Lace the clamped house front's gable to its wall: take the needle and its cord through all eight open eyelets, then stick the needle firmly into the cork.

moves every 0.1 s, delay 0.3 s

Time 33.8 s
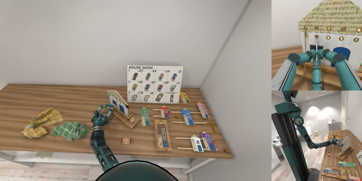C546 R460660370539501592579550465000t500492653i508505653m494504652e492647262

R498490499498502501500
R497485500498504504500
R498483503497506507500
R498483505497507509500
R499486505497508511500
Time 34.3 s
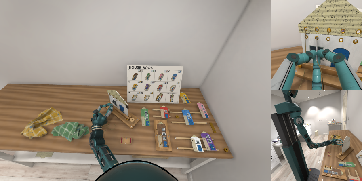C546 R460657369541504591578551463000t500491652i508504653m495503651e491647262

R499489506497508512500
R500493506497507512500
R501495506497506513500
R502495506497506513500
R502495506496507512500
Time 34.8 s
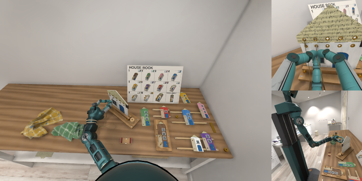C546 R459650372551518584561561450000t500492652i508505653m496502651e486645267

R502496506496507512500
R502497506497507513500
R503498506497507513500
R503498506497507512500
R503498506498508512500
